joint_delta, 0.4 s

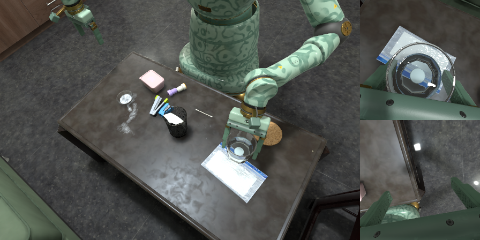R joints 66 70 -52 119 105 -107 78, 505 -345 175, 0 0 -100, 0 -100 0, 110. L joints 23 45 -11 110 43 -74 57, 587 391 84, 56 10 -82, 17 -98 0, 86. Torso joints 42. Camera 888 472 744, -37 -39 -84, -58 81 -11

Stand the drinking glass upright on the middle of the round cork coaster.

L219569650623449614523494
